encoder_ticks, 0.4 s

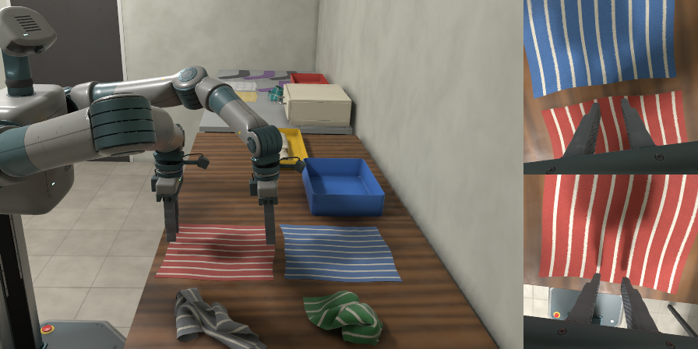R joints 115 31 -116 130 -81 67 93, 447 -121 47, 0 0 -100, -1 -100 0, 36. L joints 105 -10 -117 56 -65 73 59, 704 -126 46, 9 0 -100, -1 -100 0, 36. Torso joints 568. Base. Camera 654 -1266 676, 2 93 -37, 100 -1 2
3357,2400,731,3525,1130,2814,3105,36,3243,1939,715,2684,1310,2874,2717,36,568,0,0,2048

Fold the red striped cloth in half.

3327,2388,703,3526,1080,2789,3127,36,3222,1943,702,2704,1293,2845,2734,36,569,0,0,2048
